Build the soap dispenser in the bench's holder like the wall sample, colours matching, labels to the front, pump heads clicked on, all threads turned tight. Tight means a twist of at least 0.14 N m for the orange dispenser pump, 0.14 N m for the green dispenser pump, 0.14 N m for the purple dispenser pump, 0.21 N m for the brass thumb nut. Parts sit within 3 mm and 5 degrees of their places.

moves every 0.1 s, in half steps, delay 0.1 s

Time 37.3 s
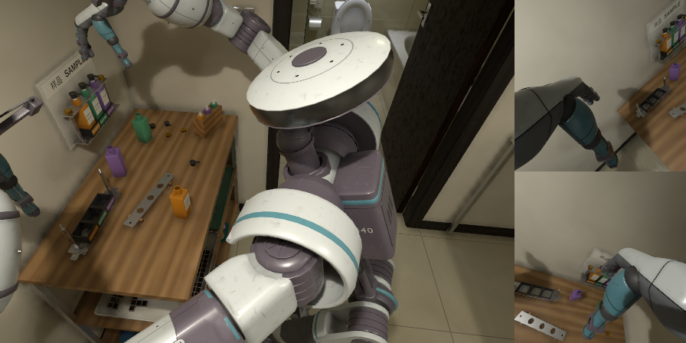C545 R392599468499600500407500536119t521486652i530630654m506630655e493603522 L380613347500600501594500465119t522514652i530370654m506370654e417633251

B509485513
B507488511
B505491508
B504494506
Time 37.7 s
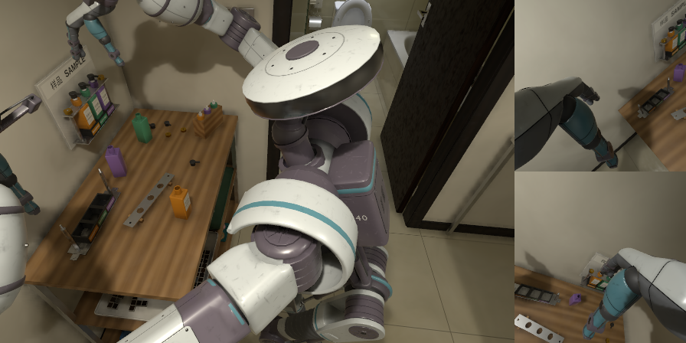C545 R386599469499600500405500532119t521486652i530630654m506630655e486603527 L379613347500600501595500469119t522514652i530370654m506370654e420633253

hold
hold
hold
hold
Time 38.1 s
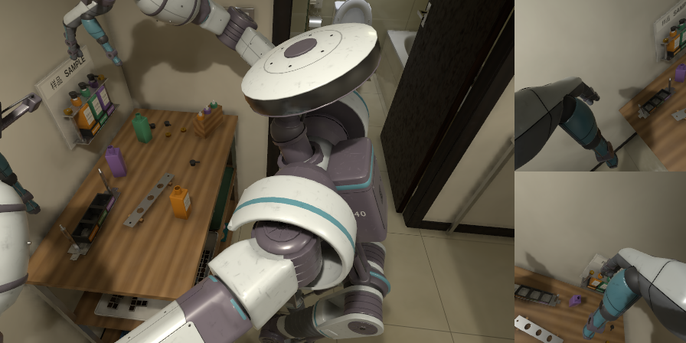C545 R385599469499600500405500531119t521486652i530630654m506630655e484603528 L379613347500600501595500470119t522514652i530370654m506370654e421633253

hold
hold
hold
hold
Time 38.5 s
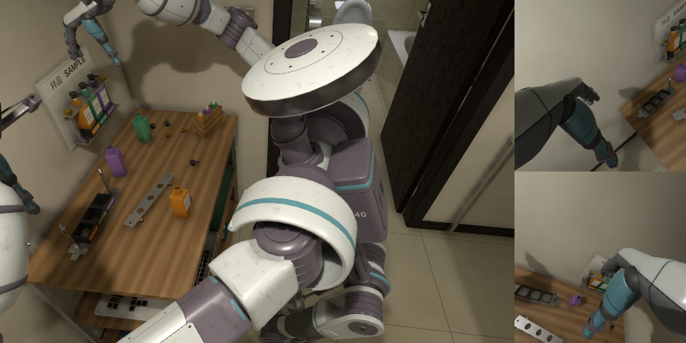C545 R385599469499600500405499531119t521486652i530630654m506630655e484603528 L379612347500600501595500470119t521514652i530370654m506370654e421633253

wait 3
Ri501500500
Ri502500500m502500500
Ri503500500m503500500
hold
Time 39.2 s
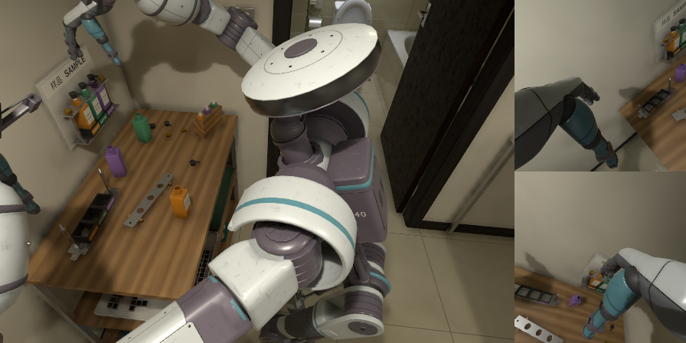C545 R385599469499600500405499531119t521486652i531629654m506630655e484603528 L379613347500600501595500470119t522514652i530370654m506370654e421633253

hold
hold
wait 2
R514524490500492500500t500503501i501494501m500497500
R529550479500482500500t500506501i501490501m500493500
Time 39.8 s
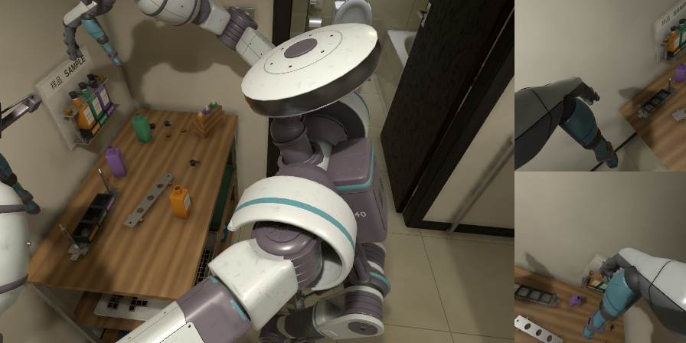C545 R385599469499600500405499531119t521486652i533629654m509630655e484603528 L379613347500600501595500470119t522514652i530370654m506370654e421633253

R546578468500472500500t500509501i500489500m500490500
R554590462498468499500t500510501i500490500m500489500
R559598460498466499500t500511500i500490500m500489500
R560600458498464499500t500511500i500490500m500489500
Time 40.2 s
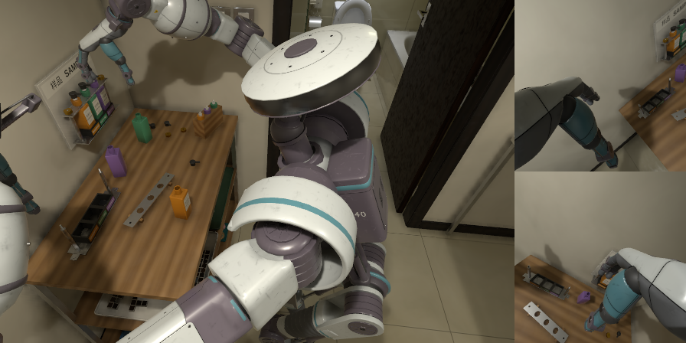C545 R394615462499600500401499513099t522497654i534615655m509618654e490612533 L379613347500600501595500470119t521514652i530370654m506370654e421633253

R561600456499464497500t500510500i500489500m500489500
R559600455499464497500t500510500i500489500m501489500
R558598457499464497500t500511500i500489500m501489500
R560600458498464499500t500510500i500489500m500489500e550548520
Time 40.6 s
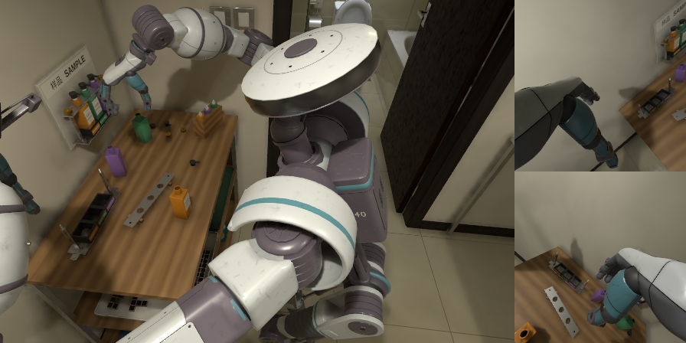C545 R406634453499600501401499488072t522510654i534601655m509604655e498623538 L379613347500600501595500470119t521514652i530370654m506370654e421633253

R560600458498464499500t500509500i500489500m500489500e549544518
R560600458498464499500t500509500i500495500m500489500
R558598457499464497500t500509500i500496500m500495500
R558600457499464497500t500499500i500499500m500499500
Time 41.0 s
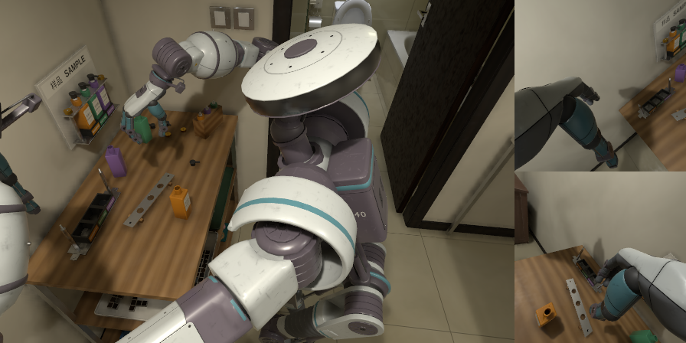C545 R417654445499600501407499464047t522522654i534590655m509590655e508633542 L379612347500600501595500470119t521514652i530370654m506370654e421633253

R556602457498464499500t500507499i500494499m500495499
R555602460498466499500t500501500i500499500m500498500
R546600468498474499500t500502500i500499500m500499500e531538503
R534594476498480499500t500501500i500502500
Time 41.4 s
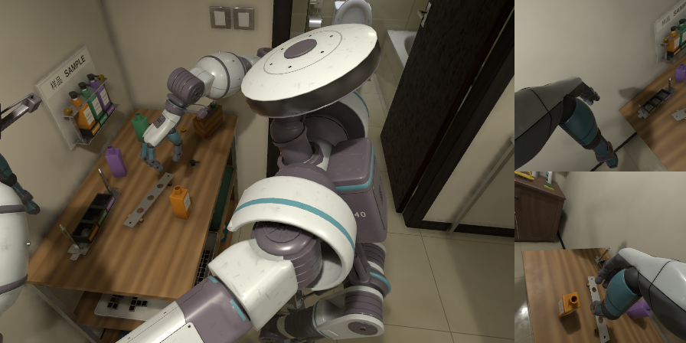C545 R428674437499600501418500443040t522527653i534587654m509587654e514642543 L379613347500600501595500470119t521514652i530370654m506370654e421633253

R520576486498488499500
R508554495i500501500
R500528500
hold
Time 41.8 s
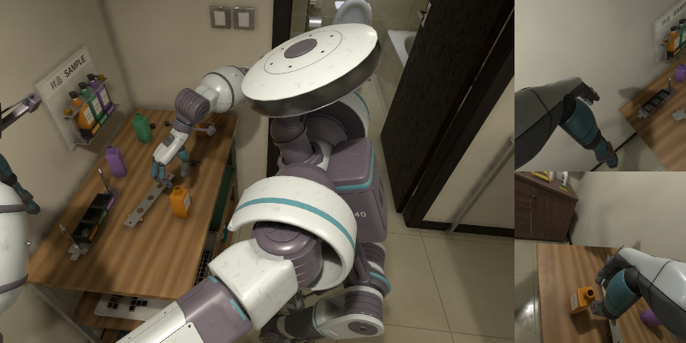C545 R432688434500600500422500437040t522527653i534588654m509588654e519649543 L379613347500600501595500470119t521514652i530370654m506370654e421633253

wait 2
R500500500
R501504498
R502518490
R504534484
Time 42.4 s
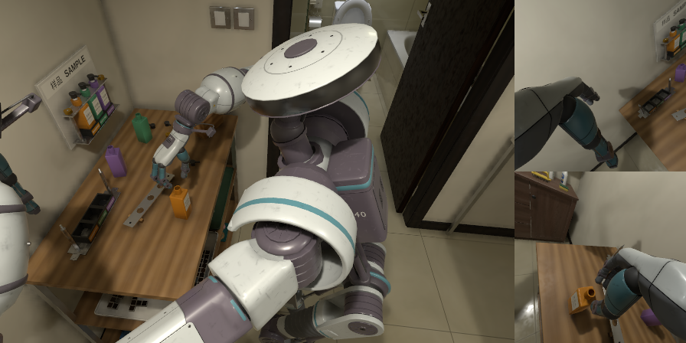C545 R432689434500600500422499437040t522527653i534588654m509588654e519649543 L379613347500600501595500470119t521514652i530370654m506370654e421633253

R504544484
R502540490
R501526496
R500510500
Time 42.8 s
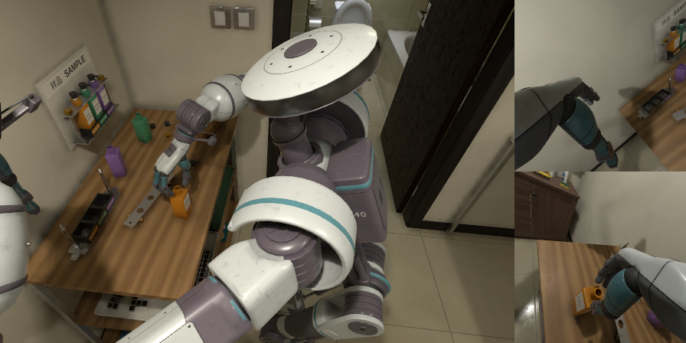C545 R432696432500600500422500437040t522527653i534588654m509588654e518653542 L379613347500600501595500470119t521514652i530370654m506370654e421633253

hold
hold
hold
R500500500500516500500t500503500i500497500m500497500
R500500500501532498500t500505500i500496500m500495500
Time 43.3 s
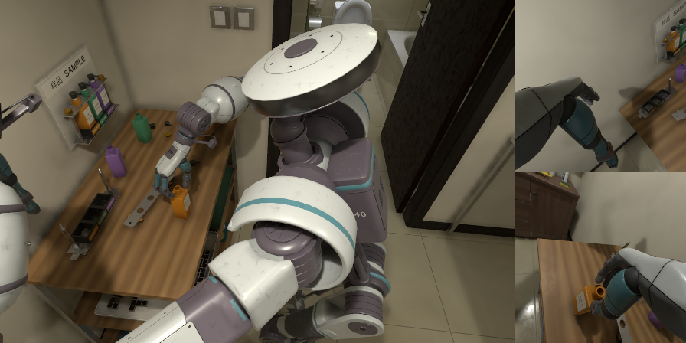C545 R432698432500600500422500437040t522527653i534588654m509588654e518654542 L379613347500600501595500470119t521514652i530370654m506370654e421633253

R501500498501542498500i500496500m500495500
R501500498502540501500t500504500i500496500m500495500
R500500500502526501500t500504500i500496500m500495500
Ri500496500m500495500
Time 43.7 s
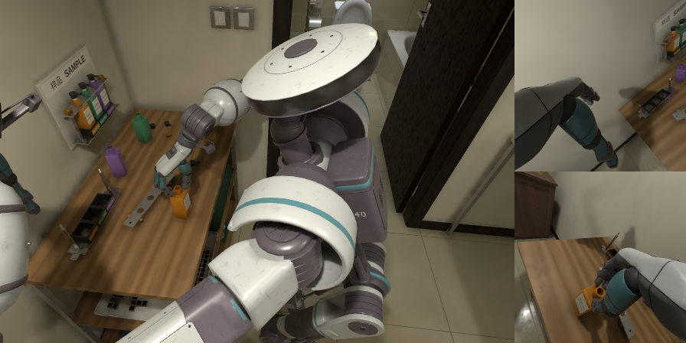C545 R432698432500600500409500458030t522532653i534584654m509583654e516657541 L379613347500600501595500470119t521514652i530370654m506370654e421633253

R499500502500502500500t499504500i500496500m500495500
R500500500t499504500i500496500m500495500
Rt500504500i500496500m500495500
Rt500504500i500496500m500495500
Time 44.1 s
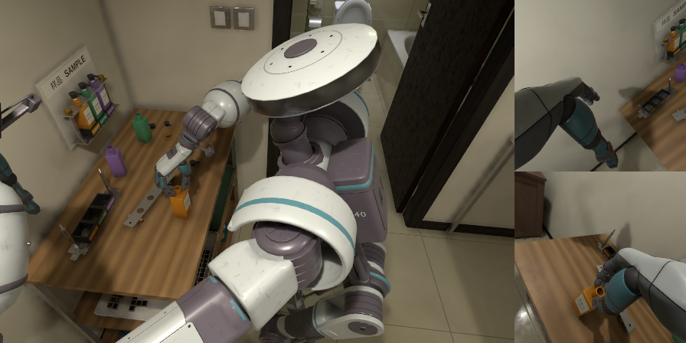C545 R432698432500600500407500463020t521537653i534578654m509576654e515657540 L379613347500600501595500470119t522514652i530370654m506370654e421633253

Rt500499500i500496500m500495500
Rt500501500i499500500m500499500
Rt501508498i499498499m500498498
R500498500t501516496i499496498m499496497
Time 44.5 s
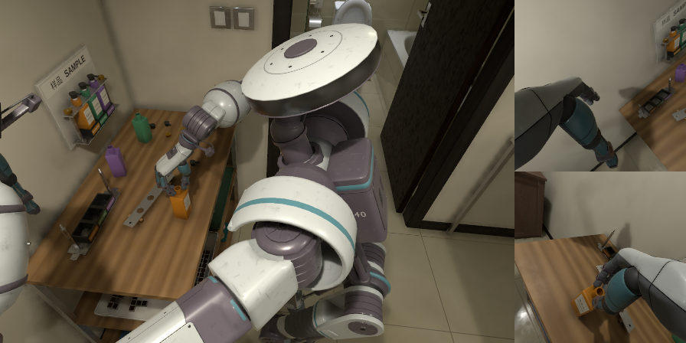C545 R432697431500600500407500463017t521537654i534575655m509572655e515657540 L379613347500600501595500470119t521514652i530370654m506370654e421633253

R500482500t502518495i499493498m499493497e497484503
R500462500m499493497
R498450499t501513496
R498454499t500509497i499493498m500495498
